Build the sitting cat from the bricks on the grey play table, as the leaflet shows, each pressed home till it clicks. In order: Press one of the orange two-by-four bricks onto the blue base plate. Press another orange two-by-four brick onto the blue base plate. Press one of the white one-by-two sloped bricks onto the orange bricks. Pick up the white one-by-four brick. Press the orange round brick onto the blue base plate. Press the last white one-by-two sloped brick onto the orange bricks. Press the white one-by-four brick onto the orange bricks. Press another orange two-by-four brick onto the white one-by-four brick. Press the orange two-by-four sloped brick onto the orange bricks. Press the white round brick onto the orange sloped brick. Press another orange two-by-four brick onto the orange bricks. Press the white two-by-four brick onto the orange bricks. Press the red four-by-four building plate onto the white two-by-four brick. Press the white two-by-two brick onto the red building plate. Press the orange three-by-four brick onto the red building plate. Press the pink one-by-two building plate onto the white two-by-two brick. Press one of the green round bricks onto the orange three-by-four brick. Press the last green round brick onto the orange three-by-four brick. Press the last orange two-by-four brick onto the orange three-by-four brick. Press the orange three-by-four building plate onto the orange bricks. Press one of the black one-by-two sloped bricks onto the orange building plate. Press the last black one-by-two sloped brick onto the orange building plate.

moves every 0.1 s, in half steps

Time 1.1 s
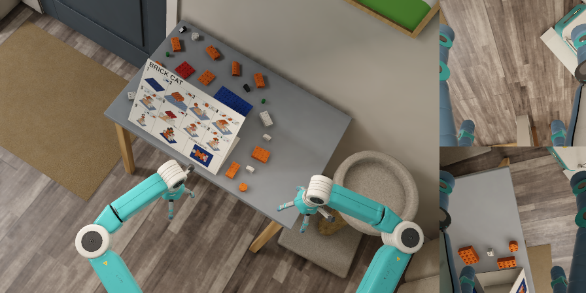C566 R605870353500600499400500497126t500427623i572500623m500572623r428500623e670829323 L496881365500600500600500503126t500573623i573500623m500427623r427500623e444837316

R500498498 L500496498
R500490498e500504502 L500490498
R500476498e497508506 L500476498e502490500
R501460496e495502507 L500460498e502482498
R501450496e493490505 L500450498e504470499
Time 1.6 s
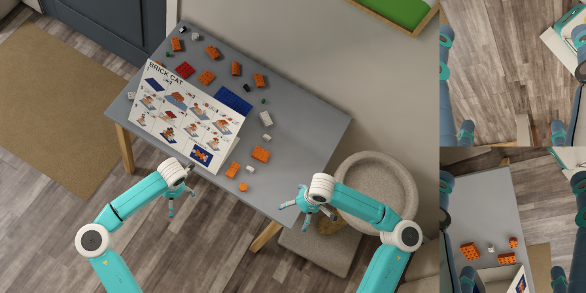C566 R605864353500600499400500497126t500427623i572500623m500572623r428500623e669829324 L496874365500600500600500503126t500573623i573500623m500427623r427500623e444835316

R498450498e491484505 L500448498502500500500e504466499
R500458500e493484503 L500456498e502468498
R500460500e496482501 L500462498e502468498
R500464498e495484503 L500464498e502470500
R498472498e494492501 L500472498e502474500
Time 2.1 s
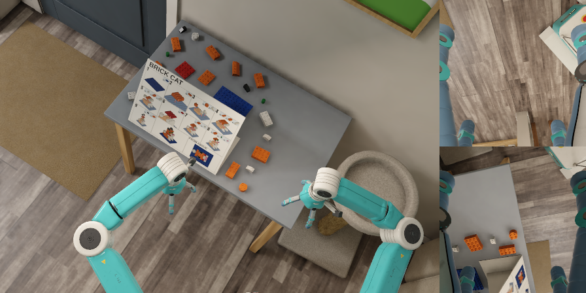C566 R605853353500600499400500497126t500427623i572500623m500572623r428500623e667825324 L496863365500600501600500503126t500573623i573500623m500427623r427500623e445826316

Re498502502 L498488498498500500500
R500498498e498508502 Le500500500
L500500500500500500500
L502492500
hold
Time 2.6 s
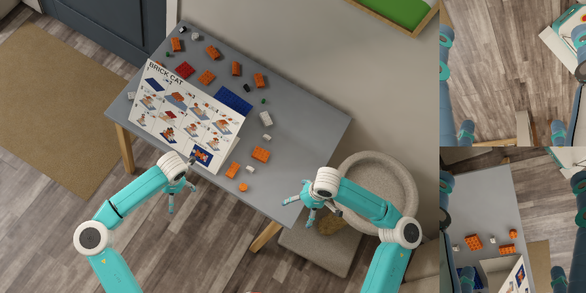C566 R605852353500600499400500497126t500427623i572500623m500572623r428500623e666825325 L496863365500600500600500503126t500573623i573500623m500427623r427500623e445824316

hold
Li504500498r496500498
Li512500494r488500494
Li515500492r485500492
Li515500491r486500492
Li511500492r489500492
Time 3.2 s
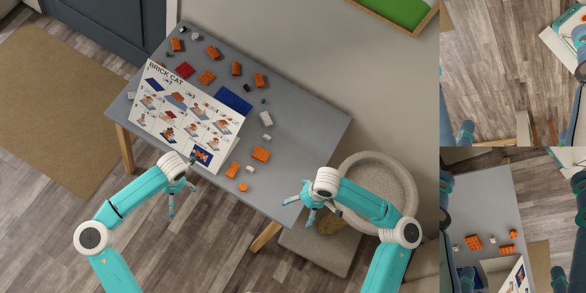C566 R605852353500600499400500497126t500427623i572500623m500572623r428500623e666825325 L496863365500600500600500503126t500573623i588500615m500427623r412500615e445824316

Li510500492r490500492
hold
hold
L485504493500494500500t500495500m500505500
L466512486500488500500t500488500m500512500
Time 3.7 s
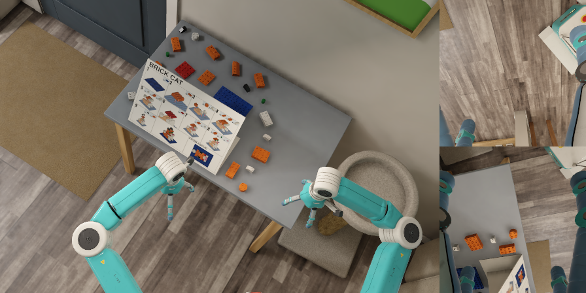C566 R605852353500600499400500497126t500427623i572500623m500572623r428500623e666825325 L494864364500600500600500506126t500570623i596500608m500430624r404500609e444824315

L439524475500478500500t500488500m500512500
L416536467500470500500t500490500m500511500
L401542463500464500500t500493500m500511500
L397546462500462500500t500495500m500511500
L395546462500460500500t500495500m500511500
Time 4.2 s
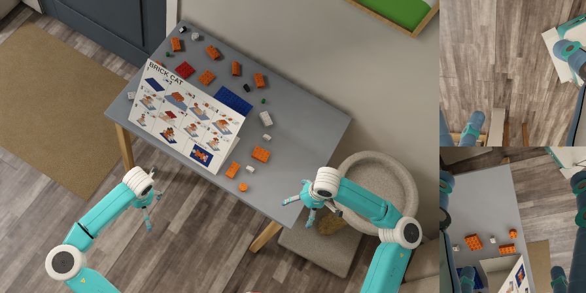C566 R605852353500600499400500497126t500427623i572500623m500572623r428500623e666825325 L472874357500600500594500533096t500556624i596500608m500447624r404500608e428827300

L393546459500460500500t500494500m500511500
L393546459500460500500t500493500m500511500
L395546460500462500500t500492500m500512500
L397546462500462500500t500492500m500512500
L395546462500460500500t500492500m500512500
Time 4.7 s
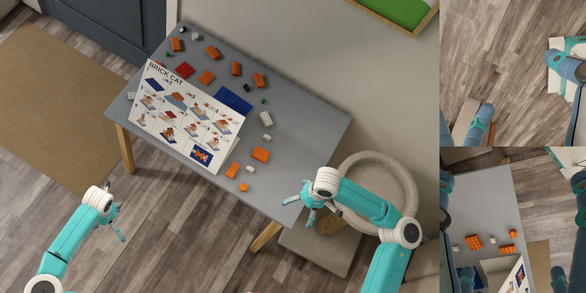C566 R605852353500600499400500497126t500427623i572500623m500572623r428500623e666825325 L440889345500600500573500568067t500544624i596500608m500465624r404500608e417826279

L395546462500460500500t500492500m500506500
L393546459500462500500t500488500m500506500
L393548459500462500500t500487500
L393548459500460500500t500492498i499500501m500514496r501500501
L395546462500460502500t500496499i501500500m500501499r499500500
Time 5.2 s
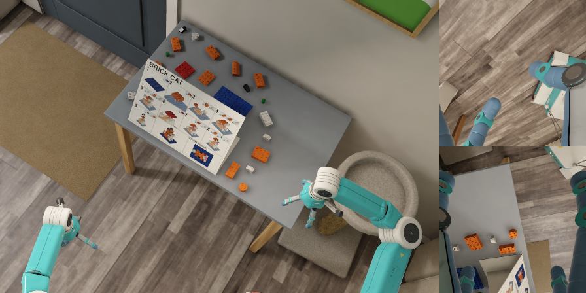C566 R605852353500600499400500497126t500427623i572500623m500572623r428500623e666825325 L411903334500600500542500591040t500529623i596500609m500476622r404500609e414824267

L397546462500462502500t500498500
L401544463500464500500
L408540466502466500500m500497501
L433530474502474502500
L458518483500484502500
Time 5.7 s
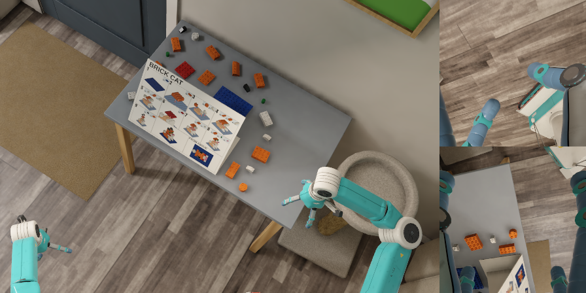C566 R605852353500600499400500497126t500427623i572500623m500572623r428500623e666825325 L388914326500600500514500599043t500528623i595500609m500472623r405500610e413829265

L481506491
L494500497500498500500
hold
hold
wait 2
L500494498
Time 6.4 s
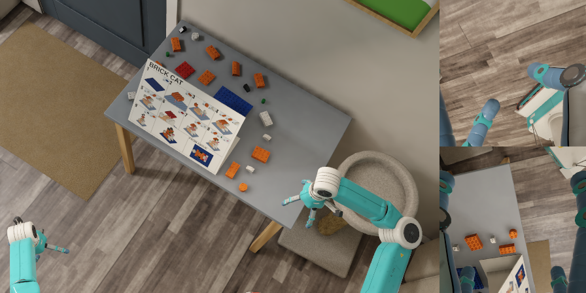C566 R605852353500600499400500497126t500427623i572500623m500572623r428500623e666825325 L386914325500600500512500599043t500528623i595500610m500472623r405500610e413830265

hold
hold
hold
B501500503
B503500510
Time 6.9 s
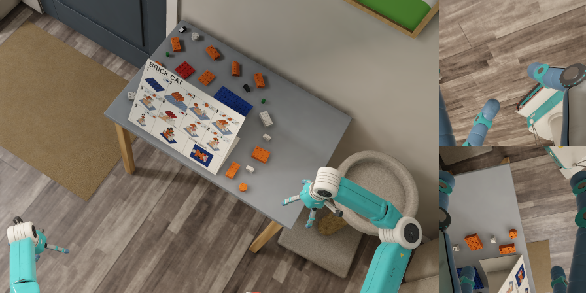C566 R605852353500600499400500497126t500427623i572500623m500572623r428500623e666825325 L386914325500600500512500599043t500528623i595500610m500472623r405500610e413830265

B505500522
L499496496 B508501534
R498496498 B511502543
R498498501 B514503550
L500500500 B516505557
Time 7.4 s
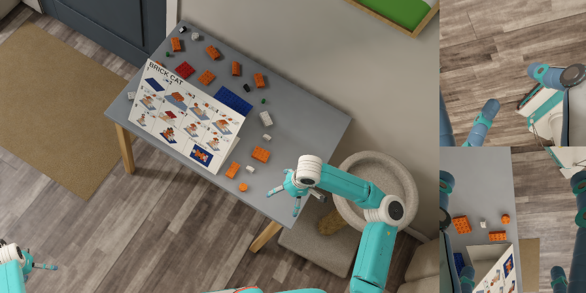C566 R590852364500600499401500483126t500427623i572500623m500572623r428500623e654825344 L377914305500600500498500600043t500528623i595500610m500472623r405500610e412830250

R498498499 B518507561
L499500497 B520509559
B521512555
L500498500 B521513557
B521516557
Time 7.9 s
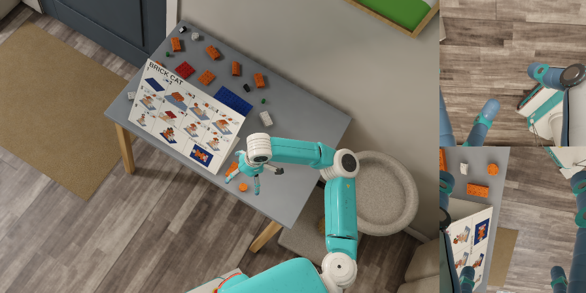C566 R553852379500600499411500455126t500427623i572500623m500572623r428500623e621825379 L368914260500600500469500595043t500528623i595500610m500472623r405500610e417830217

B521518554
R500498500 B520521552
B518523547
B516525540
B514527531
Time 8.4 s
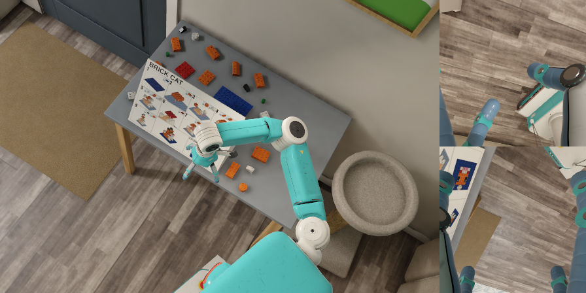C566 R518852384500600499425500433126t500427623i572500623m500572623r428500623e583825402 L370914221500600500445500583043t500528623i595500610m500472623r405500610e429830193

L498498501 B511529523
B507530514
B504532503
L503496501 B501533491
R504496499 L501496502 B500534483
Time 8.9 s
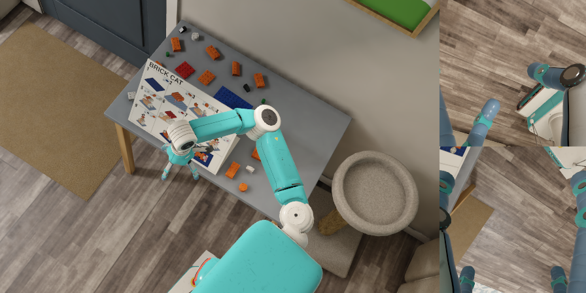C566 R503852385501600499433500426126t500427623i572500623m500572623r428500623e566825410 L372914208500600500437500577043t500528623i595500610m500472623r405500610e434830186

B505533484
B514532481
B524532471
R499502503 B533531464
L499498503 B541529456
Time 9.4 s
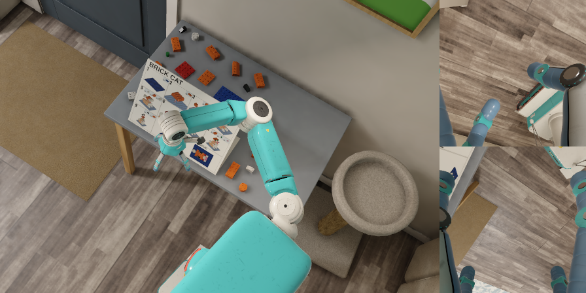C566 R495852394500600499432500426126t500427623i572500623m500572623r428500623e558825418 L362914218500600500437500578043t500528623i595500610m500472623r405500610e424830195

B548527451
B554525448
L498498504 B558522446
R501498502500502500500 B562520445
B563517446
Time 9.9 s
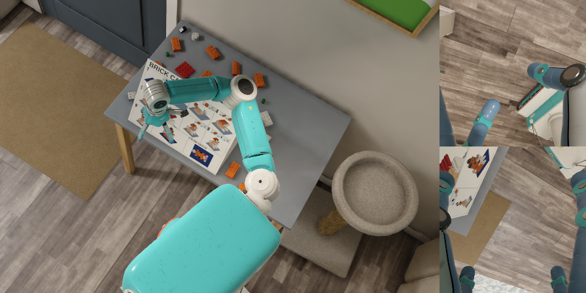C566 R481852420500600499426500433126t500427623i572500623m500572623r428500623e546825438 L334914256500600500444500583043t500528623i595500610m500472623r405500610e393830228

B563515446
B561513447
B558510448
L503496497 B554508450
B547506453
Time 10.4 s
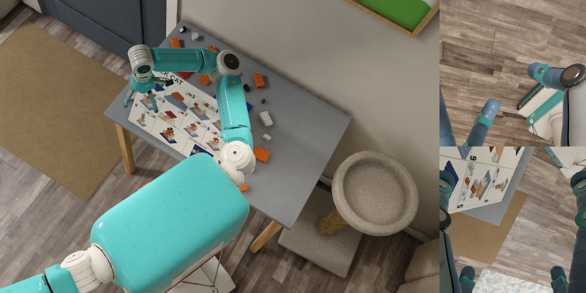C566 R470853445500600499420500439126t500427623i572500623m500572623r428500623e536825461 L310914294500600500451500587043t500528623i595500610m500472623r405500610e364830265

R503496497 B539505456
L504496496 B531504460
B521503465
B511502471
L504496496 B503501482
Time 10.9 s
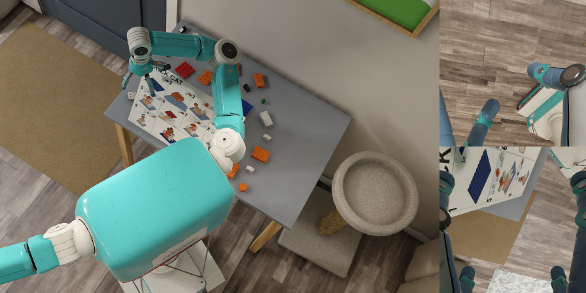C566 R468853462500600499415500447126t500427623i572500623m500572623r428500623e536825469 L296914325500600500459500591043t500528623i595500610m500472623r405500610e350830287

R501496496 L502496494 B500500488
R500496497500498500500 L501496493 B499499488
L500498497 B499499483
B499498478
L502498501 B499497472
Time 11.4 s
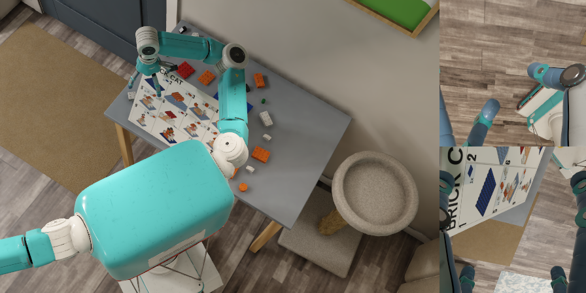C566 R475852462500600499413500451126t500427623i572500623m500572623r428500623e543825465 L294914335500600500464500593043t500528623i595500610m500472623r405500610e346830295

B500496466
R503498500 B500495461
L501498503 B500494455
B501493450
B501491446
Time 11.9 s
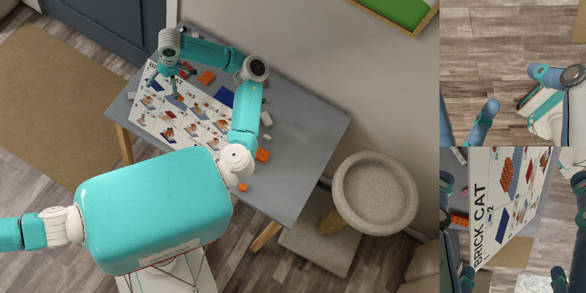C566 R492852462500600499406500465126t500427623i572500623m500572623r428500623e560825454 L294914365500600500479500598043t500528623i595500610m500472623r405500610e339830317

R500498500500502500500 B500489443
R500498500 B500488439
L500496500 B501486434
R502500501 L501498503500502500500 B501484432
B501482429
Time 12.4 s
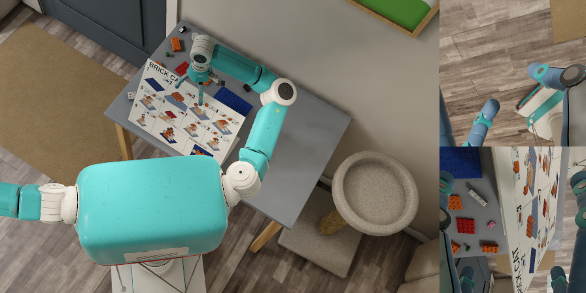C566 R516852458500600499401500487126t500427623i572500623m500572623r428500623e583825433 L302914406500600500501500600043t500528623i595500610m500472623r405500610e334830354

R500496498 L500498498 B501480428
B501477430
B500474430
B500472427
R500498498 B500469424
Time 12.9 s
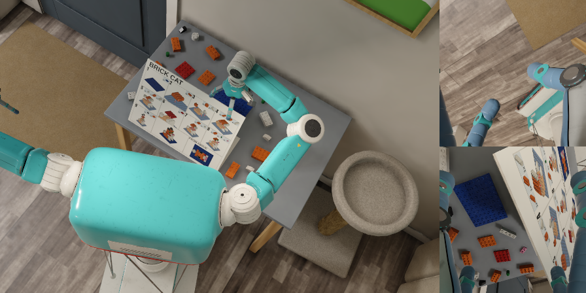C566 R548852443500600499402500520126t500427623i572500623m500572623r428500623e602825402 L329914465500600500534500594043t500528623i595500610m500472623r405500610e342830401

L502496502 B500467425
B499464427
L500498498 B499461433
B499457436
B499454439
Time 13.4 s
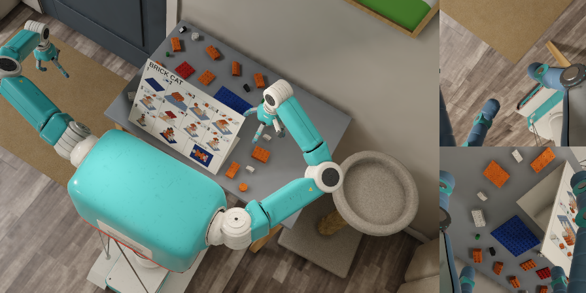C566 R575852420499600500414500551126t500427623i572500623m500572623r428500623e612825363 L376914513500600500563500577043t500528623i595500610m500472623r405500610e366830448

B498452440
B498449443
B499446444
B500443443
B501441441
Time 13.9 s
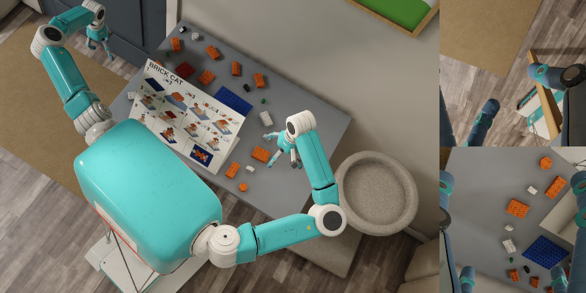C566 R590853397499600500430500572126t500427623i572500623m500572623r428500623e610825332 L420914537500600500581500559043t500528623i595500610m500472623r405500610e394830477

L496498498 B503440434
B505438429
B508437447
R499498501 B508437463
L490500502 B507435473
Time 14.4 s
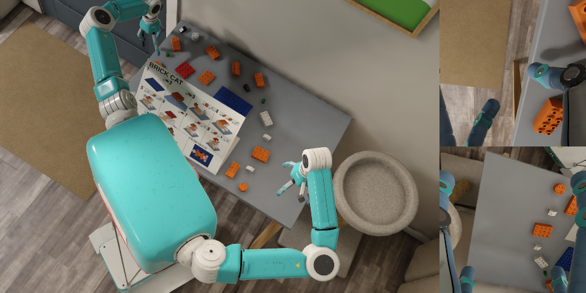C566 R598852369499600500452500588126t500427623i572500623m500572623r428500623e602825301 L472914550500600500594500535043t500528623i595500610m500472623r405500610e431830498

B506433479
L501496498 B506432483
R499498502 B505431488
L497498501 B504429494
R497496501500498500500 L494496499500498500500 B504429497
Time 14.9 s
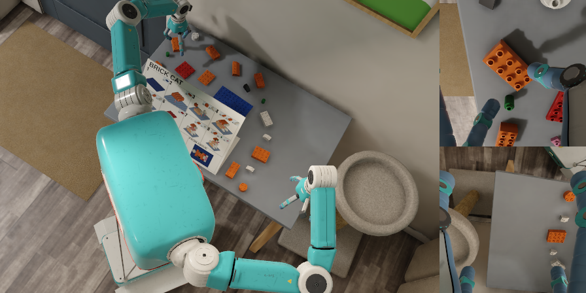C566 R602853357499600500462500593126t500427623i572500623m500572623r428500623e596825289 L497914552500600500597500524043t500528623i595500610m500472623r405500610e450830506

B503428496
B503427506
hold
L496498500
hold
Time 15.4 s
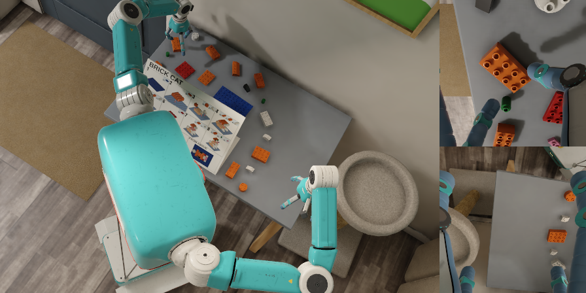C566 R602852359499600500460500592126t500427623i572500623m500572623r428500623e598825291 L495914552500600500597500526043t500528623i595500610m500472623r405500610e449830505

hold
hold
hold
L500498500
hold
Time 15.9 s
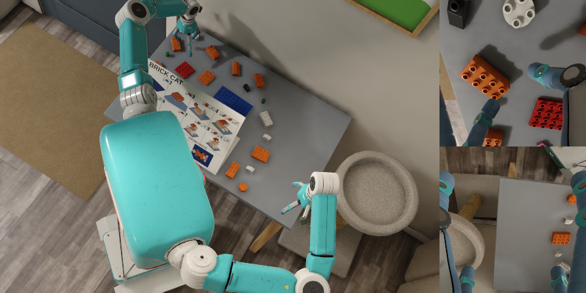C566 R603853353499600500465500594126t500427623i572500623m500572623r428500623e595825286 L505914551500600500598500521043t500528623i595500610m500472623r405500610e456830507

hold
R496496500
R501498498 L504498498 B501500497
L504502500500504500500
L494508506499508502500
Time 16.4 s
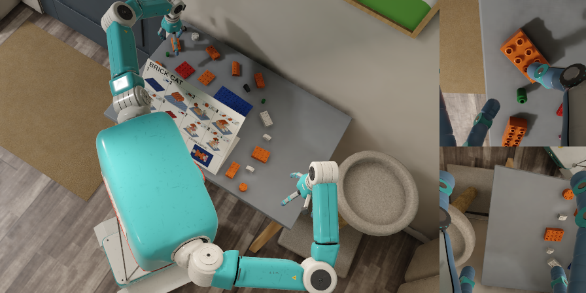C566 R602853360499600500459500591126t500427623i572500623m500572623r428500623e599825292 L492915551500600500597500526043t500528623i595500610m500472623r405500610e446830504

R492494497 L502506501500508500500
R498498496 L507508500
L500508500
R499498502 L496504500
R499496502 L496498500
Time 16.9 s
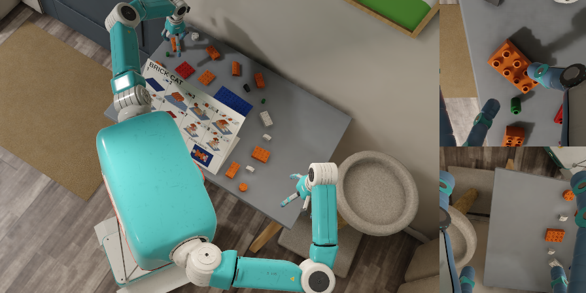C566 R602852360499600500460500591126t500427623i572500623m500572623r428500623e599825292 L494917552500600500598500522043t500528623i595500610m500472623r405500610e449832505

hold
L497498501
R498498499
hold
R498498499
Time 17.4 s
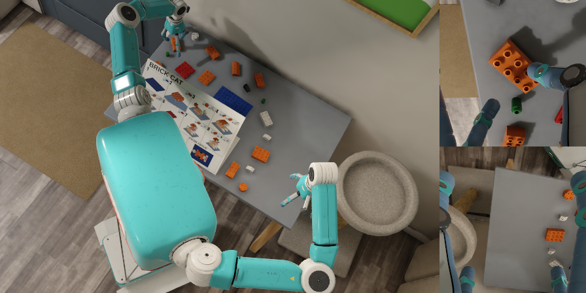C566 R602852360499600500460500591126t500427623i572500623m500572623r428500623e599825292 L494917552500600500598500522043t500528623i595500610m500472623r405500610e449832505

L496492500
L487484501
L486482503
L492488502502502501500
hold
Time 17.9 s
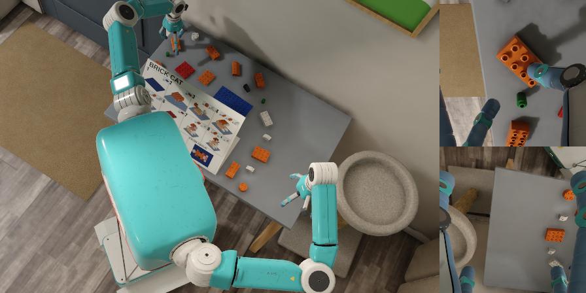C566 R602852360499600500460500591126t500427623i572500623m500572623r428500623e599825292 L492914552500600500598500522043t500528623i595500610m500472623r405500610e447830504

hold
L503498499 B499500501
B490500501
R498496496 B476500500
L491494496 B463501493
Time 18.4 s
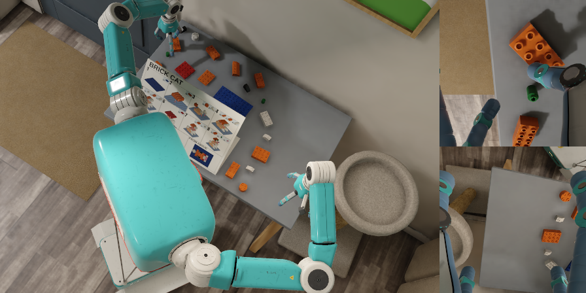C566 R600853361499600500458500591126t500427623i572500623m500572623r428500623e595825292 L487915551499600500597501523043t500528623i595500610m500472623r405500610e440830501

B456502490
B456502492
B465502493
B479502494
B492502491
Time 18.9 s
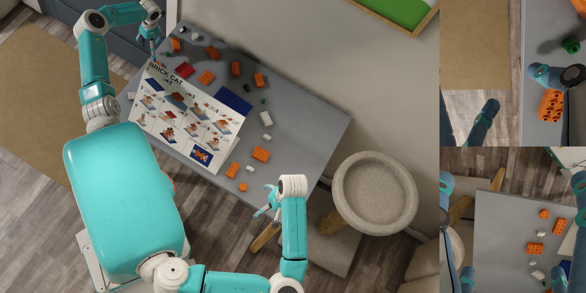C566 R579852349500600500459500591126t500427623i572500623m500572623r428500623e577825282 L468914542500600501598500522043t500528623i595500610m500472623r405500610e425830494

L506500502500500500500 B501502480
L504500500 B505502464
B508501452
R499498497 B508499452
L504498500 B507499458
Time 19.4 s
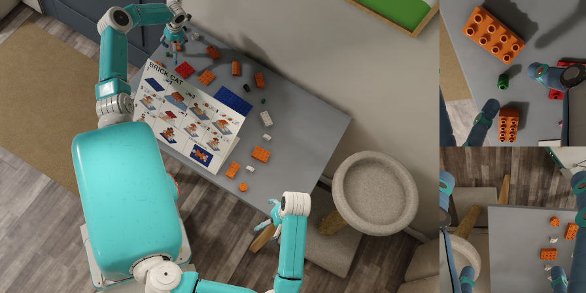C566 R581852335499600500472500596126t500427623i572500623m500572623r428500623e569825268 L498914541500600501600500508043t500528623i595500610m500472623r405500610e447830499

B505497474
L496498500 B506496496
R495496502 L491498501 B516495516
B531496534
L504500501 B541498556
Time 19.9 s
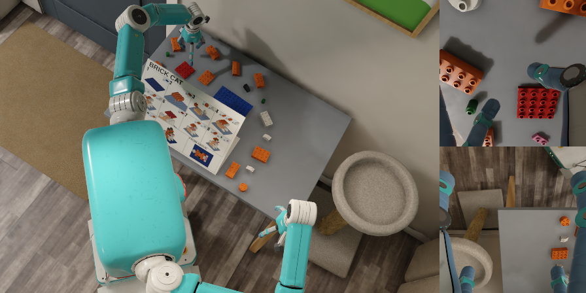C566 R587852333500600500476500597126t500427623i572500623m500572623r428500623e574825267 L512914542500600501600500504043t500528623i595500610m500472623r405500610e460830502

R508502507 B544499568
L490496502 B540501565
B528503545
R499498497 L501498498 B514504523
L499496497
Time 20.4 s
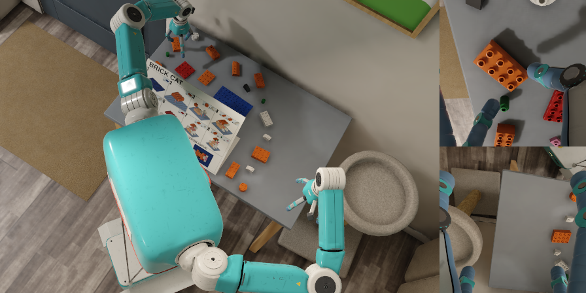C566 R607853356499600500461500592126t500427623i572500623m500572623r428500623e603825288 L498915550499600500598500520043t500528623i595500610m500472623r405500610e453830502

R493494493 L499494497
hold
hold
hold
hold
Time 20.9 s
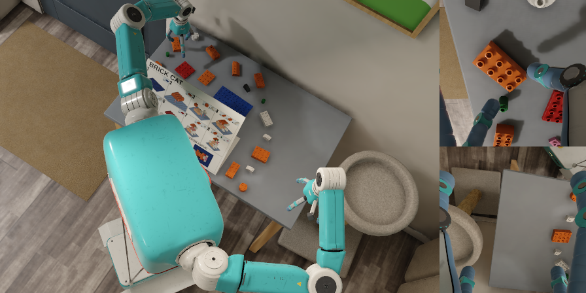C566 R607852356499600500460500592126t500427623i572500623m500572623r428500623e603825288 L499915550500600501598500520043t500528623i595500610m500472623r405500610e454830502

hold
R500498500
hold
L497498501 B500500500
L488498504
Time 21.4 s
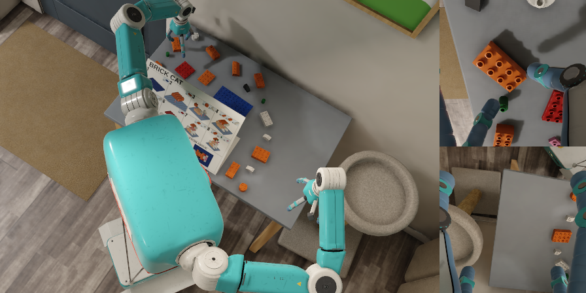C566 R607852356499600500460500592126t500427623i572500623m500572623r428500623e603825289 L499914550500600501598500520043t500528623i595500610m500472623r405500610e454830502

L483502508
L483506508
L487510506
L492508502498498499500
hold
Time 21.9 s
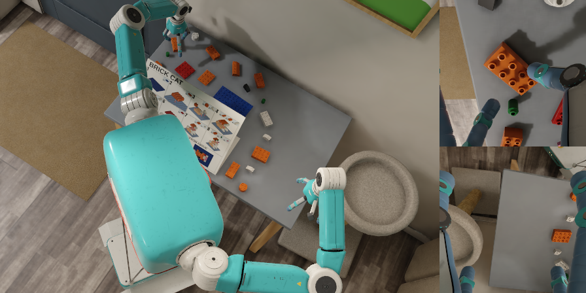C566 R607852356499600500460500592126t500427623i572500623m500572623r428500623e603825288 L496917552500600500598500521043t500528623i595500610m500472623r405500610e453831502

L498498499500500500500
hold
L500498500
hold
L499502502
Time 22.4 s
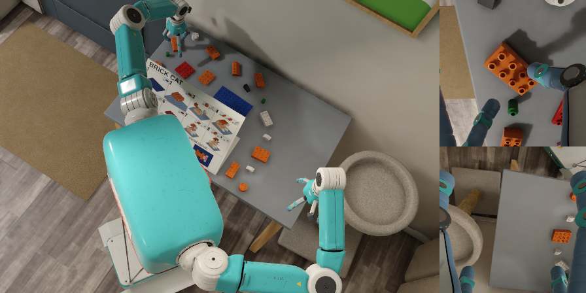C566 R607852356499600500460500592126t500427623i572500623m500572623r428500623e603825288 L495917552500600500598500521043t500528623i595500610m500472623r405500610e453831502

L497518501
L498536499t500495500i501500499m500505500
L499542497t500488500m500512500
L500534500t500494500m500505500r499500499
L498518499t500490496i500500499m500515494r501500500
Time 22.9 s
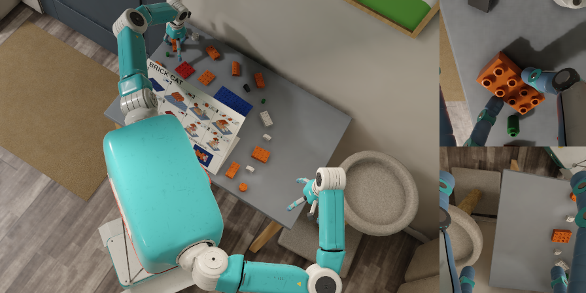C566 R607852356499600500460500592126t500427623i572500623m500572623r428500623e603825288 L495925552500600500598500521030t500521624i595500610m500478623r405500610e455837502

Lt500480488i498500501m500530482r502500502
Lt500471480i496500503m500540469r504500503
Lt500471479i495500504m500540468r505500504
L500494500i496500503r505500504
L502478497r506500504
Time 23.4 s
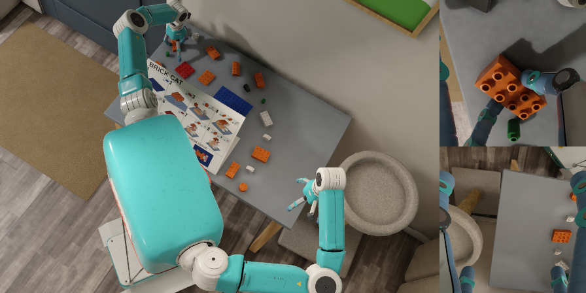C566 R607852356499600500460500592126t500427623i572500623m500572623r428500623e603825288 L495926552500600500598500521025t500518622i587500616m500480622r411500615e455837502

L510464487500496500500i498500501r504500503
L532464456500488500500
L553474425500480500500t500472481r503500502
L568484408500474500500r501500501
L573492399500472500500
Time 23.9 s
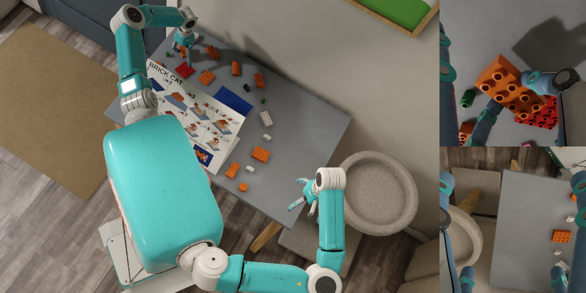C566 R607852356499600500460500592126t500427623i572500623m500572623r428500623e603825288 L506919537500600500594500534025t500518622i581500620m500480622r416500618e454830502

L575494396500472500500
L574494398498472499500
L576496399498472499500
L574496398497472501500
L574494398499472502500
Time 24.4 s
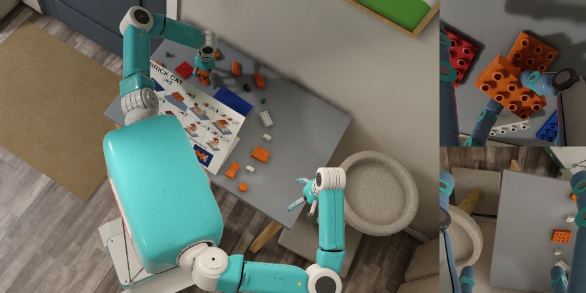C566 R607852356499600500460500592126t500427623i572500623m500572623r428500623e603825288 L527919509500600500582500557025t500518622i581500620m500480622r416500618e462835503

L574494398500470500500
L574494398500470500500e572532497
L573494399500472500500e580532492
L570496405500474500500e579542485
L562500414498476499500e573542481
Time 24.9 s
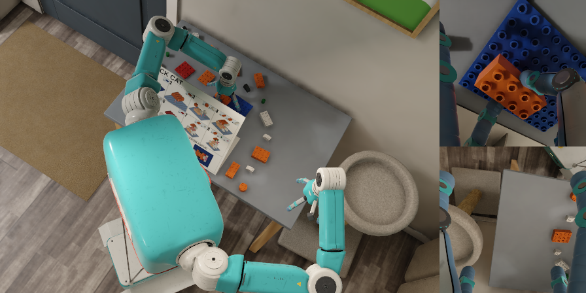C566 R607852356499600500460500592126t500427623i572500623m500572623r428500623e603825288 L548918482499600500564500577025t500518622i581500620m500480622r416500618e482845502

L540510442498484499500e550530484
L518518474500492500500
L505514491
L498506499
hold
